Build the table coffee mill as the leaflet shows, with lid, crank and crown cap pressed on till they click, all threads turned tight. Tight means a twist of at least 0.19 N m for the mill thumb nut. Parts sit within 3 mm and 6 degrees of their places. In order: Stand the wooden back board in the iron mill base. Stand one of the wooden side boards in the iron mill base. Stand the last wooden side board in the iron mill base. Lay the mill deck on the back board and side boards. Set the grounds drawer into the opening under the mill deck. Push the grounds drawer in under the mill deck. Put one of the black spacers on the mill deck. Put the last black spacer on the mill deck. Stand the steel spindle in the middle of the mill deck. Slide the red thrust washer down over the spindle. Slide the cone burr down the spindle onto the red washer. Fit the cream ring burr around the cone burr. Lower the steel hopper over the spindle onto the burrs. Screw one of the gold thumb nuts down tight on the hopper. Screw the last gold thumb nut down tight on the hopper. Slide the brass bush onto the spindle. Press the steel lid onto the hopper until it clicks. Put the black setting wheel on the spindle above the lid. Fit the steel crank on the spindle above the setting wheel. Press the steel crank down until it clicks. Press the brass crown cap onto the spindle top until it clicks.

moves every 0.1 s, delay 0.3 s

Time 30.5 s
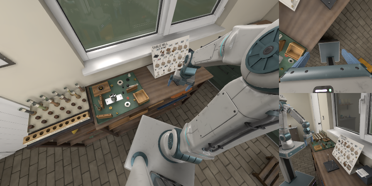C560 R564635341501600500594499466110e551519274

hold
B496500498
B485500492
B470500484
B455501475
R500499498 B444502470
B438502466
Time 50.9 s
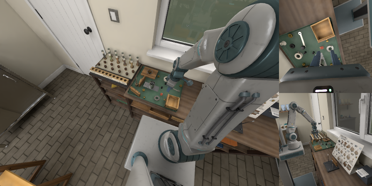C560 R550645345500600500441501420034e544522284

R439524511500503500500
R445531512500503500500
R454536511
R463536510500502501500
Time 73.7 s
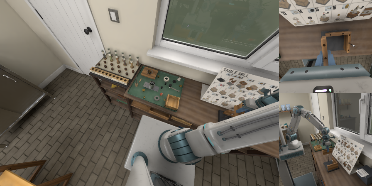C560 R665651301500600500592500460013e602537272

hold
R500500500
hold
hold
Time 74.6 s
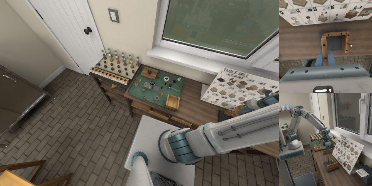C560 R667651300500600500592500461013e603538272

R497503502
R499505501
R499506500
R500505500
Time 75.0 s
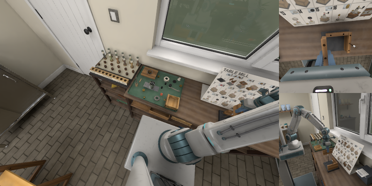C560 R664652302501600499592499460013e602537273

R500503500
hold
hold
hold
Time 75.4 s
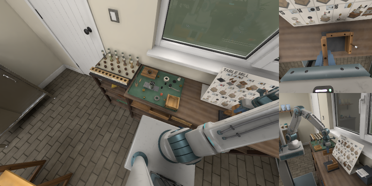C560 R664654302501600499592499460013e602538274

R500507500
R500514500
R500521500
R501524500
R501527500
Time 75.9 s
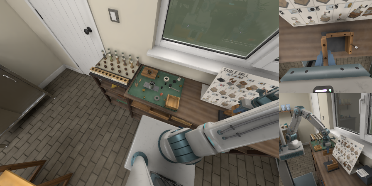C560 R664655302501600499592499460013e603538274

R500523500
R500523500500500499500
R500523500
R501521500
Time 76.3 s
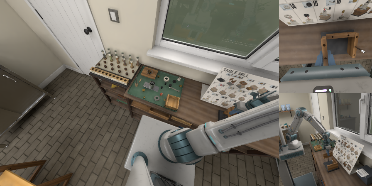C560 R664664302500600499592499460013e607542276

R501518500
R501514500
R501512500
R501510500
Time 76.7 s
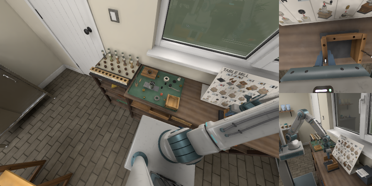C560 R664673302501600499592499460013e612547278

R501509500
hold
R501502500
hold
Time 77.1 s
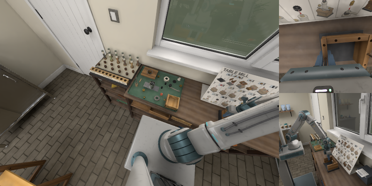C560 R664678302501600499592499460013e614550279

hold
R501502500500500500540
R501502500500500500540
R501502500500500500540
R500500500500500499533
hold
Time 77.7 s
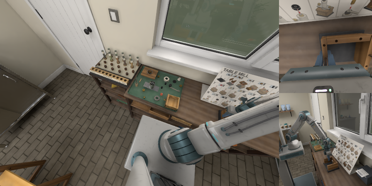C560 R664680302501600500592499460017e615551279

hold
R499494500
R499485500
R499474501
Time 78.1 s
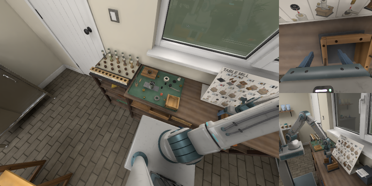C560 R664680302501600500592499461082e615551279

R500464500
R500461500
R499465500e485483489
R497473502
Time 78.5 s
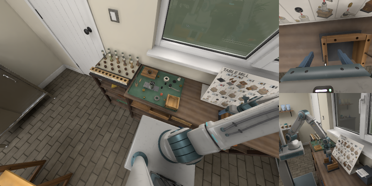C560 R664675302502600500592498460082e612548278

R494480505
R488486510
R480491516501500500500
R471493524
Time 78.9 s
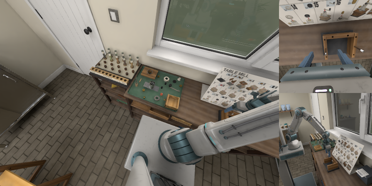C560 R664662302502600500592498460082e606540274

R460493533502500500500
R452493541502500499500
R447495543503500499500
R446498544503500499500
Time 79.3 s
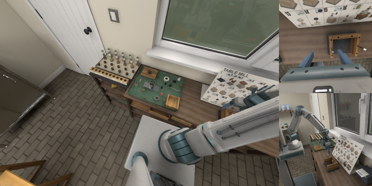C560 R656656309502600501592499460082e600536276

R446499545504500499500
R446500546504500499500
R445500545504500499500
R445500545504500498500
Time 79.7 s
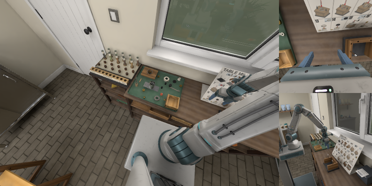C560 R636654326503600504592499460082e589531282

R446499545504500498500
R446499545504500499500
R446500545504500499500
R446500545505500498500
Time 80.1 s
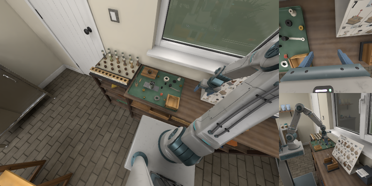C560 R614654344505599510592499460082e578530289

R446500546505500498500
R446499546505500499500
R446500546504500499500
R446500545504500498500
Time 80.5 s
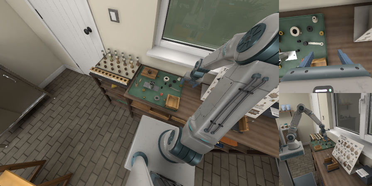C560 R591654362508599515592499460082e567530298

R445500545504500498500
R446500546504500498500
R446502546504500499500
R447508545504500499500
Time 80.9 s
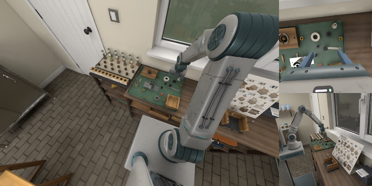C560 R569654381510597521592499460082e555534307

R449516543504500499500
R454523539504500498500
R460528534
R468528527503499499500
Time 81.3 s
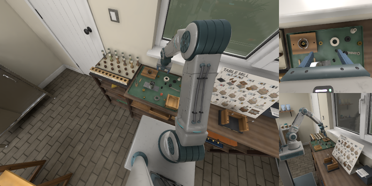C560 R547655399512596526591500459082e541541317

R476526521
R483520516502500500500
R487514511
R492508506501500500500
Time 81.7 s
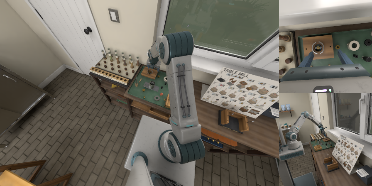C560 R530666413514595529591499460082e529554327

hold
R500501501
R501500500
hold
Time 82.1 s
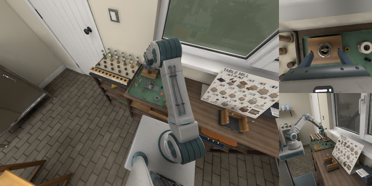C560 R524672418514594531591500459082e525561331

hold
hold
hold
R501506501500499500500
R501513503
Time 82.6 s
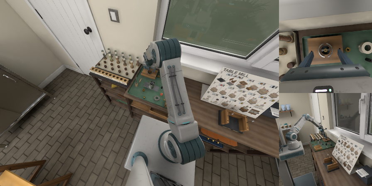C560 R524672418514594531591500460082e525561331

R502519505
R502520506
R503516505
R502512504
R501506502
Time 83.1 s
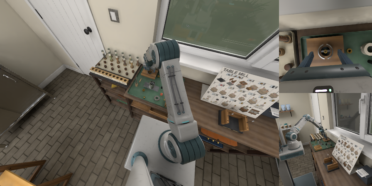C560 R525677419513594531592500460082e525564333

hold
hold
hold
hold
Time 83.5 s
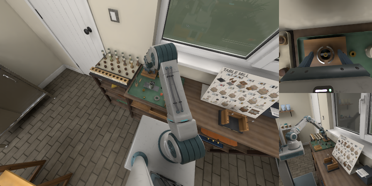C560 R525682421513594531592500460082e525569336

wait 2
R500500500501500500460
R500500500501500500460
R500500500500500500460
R500499500500500500490
R500495499500500500490
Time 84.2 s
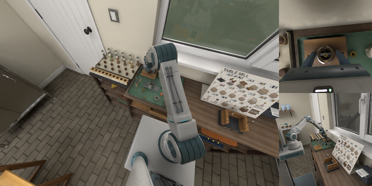C560 R525682421513594532592500460060e525569336

R499487498500500500490
R498474495
R495462489
R494451482
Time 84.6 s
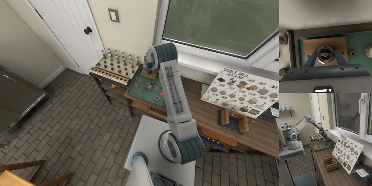C560 R525682421513594532592500460060e525568335

R495444475
R506445469
R522454462
R539469458
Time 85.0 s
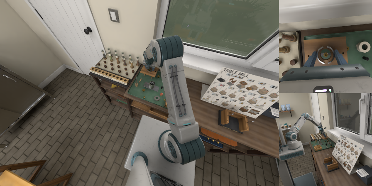C560 R523665415513594532592500461060e525558329

R550485458
R556495459
R558499460
R558499460
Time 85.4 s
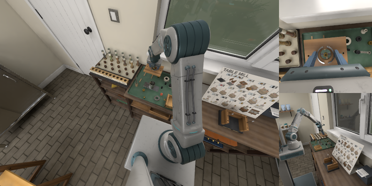C560 R533649401513594532592501461060e530540314

R557500460
R557500460
R557500460
R557500461
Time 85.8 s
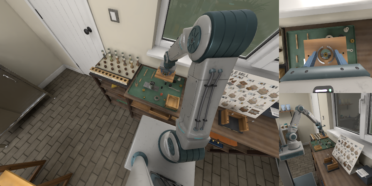C560 R556648385513594532592500461060e542531304

R556500461
R556499461
R557499460499500500500
R557499461
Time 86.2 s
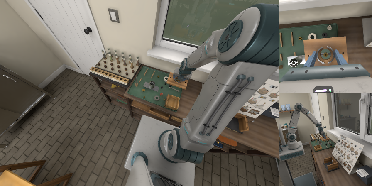C560 R579649369513594532592500461060e555527296

R557500461
R557500461
R557500461e534503471
R557500461e533505470
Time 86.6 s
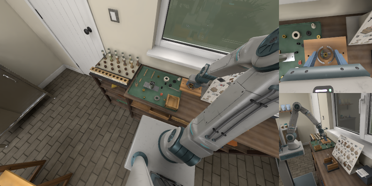C560 R600648355513594531592500461060e568525286

R557500461e531506470
R557500461e529508471
R557499461e528509472
R557499461e528511472
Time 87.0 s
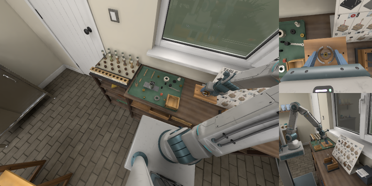C560 R626648338513594531592500461060e582526274

R557499461e527513473
R556500462e526515474
R556500463
R554501469
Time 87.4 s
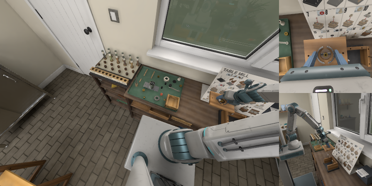C560 R649648322514594531592500461060e594530263

R551503479
R544505493
R534506506
R523506514
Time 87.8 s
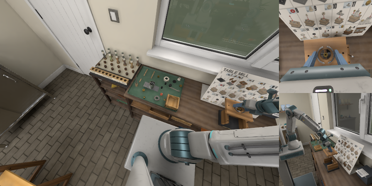C560 R671649308514594531592500460060e604536253

R513505516
R506503511
R502501505
hold
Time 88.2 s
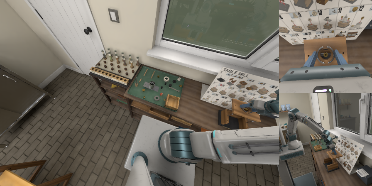C560 R684652310514594531592500460060e613544254

hold
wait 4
R497500493
R494500486
R491500479
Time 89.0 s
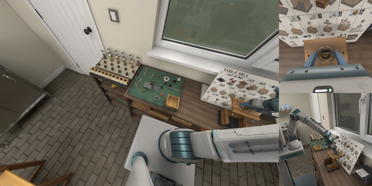C560 R685652312514594531592499460060e615546256

R490501476501500500500
R490502476
R491501478
R493500483
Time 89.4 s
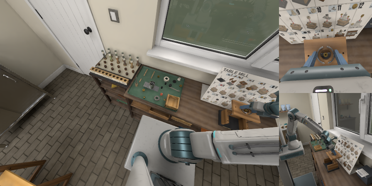C560 R682653306514594531592499460060e614544253

R495500489
R497502494
R499504498
R500506499
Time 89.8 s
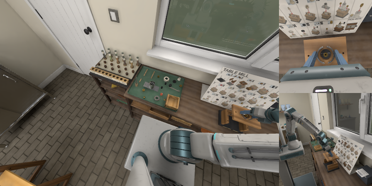C560 R679653298514594532592500460060e611542247

R500505500
R500503500
hold
hold
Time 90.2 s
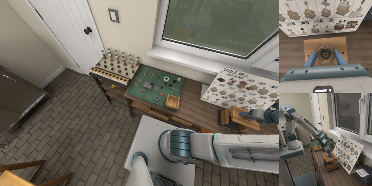C560 R679655297514594532592500460060e611543246

hold
R499502500
R500505500
R500507500
R500506500
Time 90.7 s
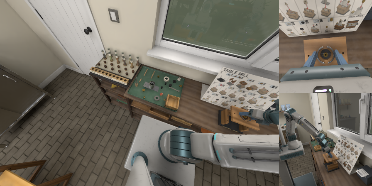C560 R679656297514594532592500460060e612543246

R500504500
hold
hold
hold
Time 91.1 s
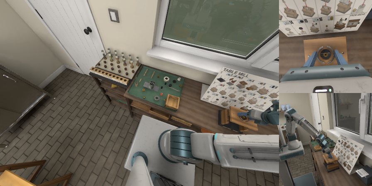C560 R679659297514594532592500460060e613544246

R500504500
R500510500
R500514500
R500513500
R500510500
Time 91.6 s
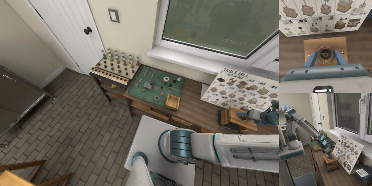C560 R679660297514594532592500460060e614545246

R500509500
R500509500
R500508500
hold
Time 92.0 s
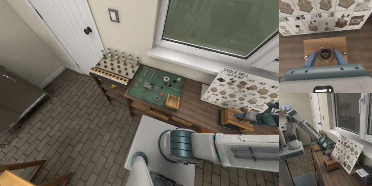C560 R679665297514594532592500460060e616548247

hold
R500504500500500500510
hold
R500502499
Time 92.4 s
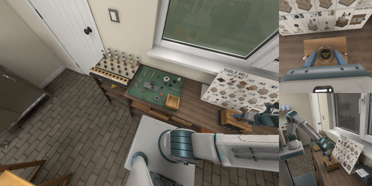C560 R679667297514594532592500460060e618549247

R500497498
R498490495
R495486488
R490487482
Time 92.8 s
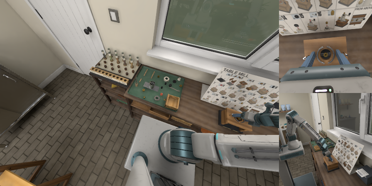C560 R679667297514594532592499460070e618549247

R481491482499500501500
R473493487498500501500
R466495499498499501500
R464497508497499501500
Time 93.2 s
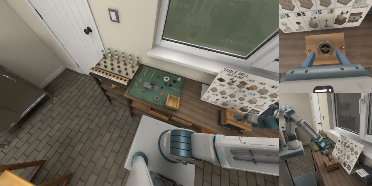C560 R676662292514594532592499460070e614546244

R464499515
R462499520497500501500
R455500525497500502500
R447500529496499502500
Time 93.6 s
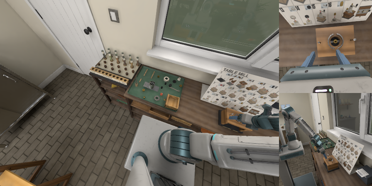C560 R663661292513595528592499461070e607539244

R441500533495498502500
R439500533495499502500
R439500534495499502500
R440500534495499502500
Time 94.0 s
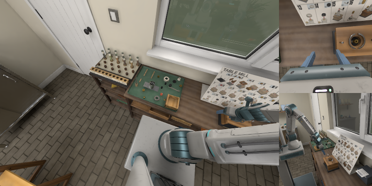C560 R644661303511596524592499462070e599533255

R439500534495499503500
R438500533495499503500
R438500532495498502500
R437500531495498502500
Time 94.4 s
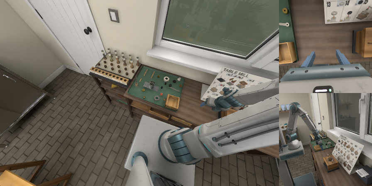C560 R619661317508598518593499463070e587527271

R436500528495499502500
R435500523495499503500
R433500514495498502500
R434501506496499502500
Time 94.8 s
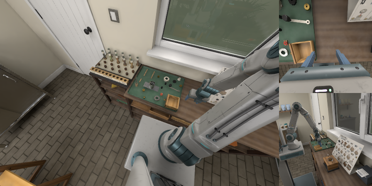C560 R597661328505599512594499465070e573525283

R442508502496499502500
R454515503497499502500
R474521511497499502500
R491521518498499501500
